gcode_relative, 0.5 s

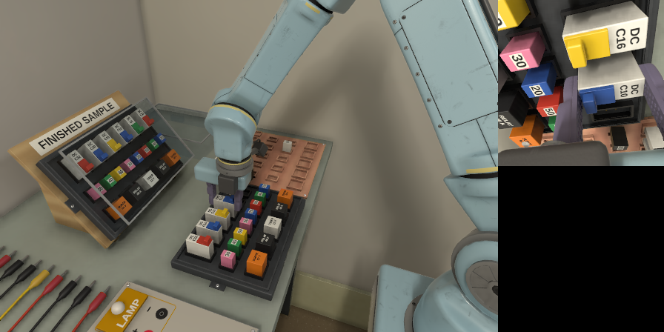R 474 -114 905, 0 0 -100, 100 3 0, 45. Base. Camera 265 350 1351, 30 -77 -57, -93 -37 1

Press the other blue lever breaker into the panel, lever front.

G91 G1 X0.1 Y0.0 Z-18.6 A0.0 B0.0 C0.0 S36.8
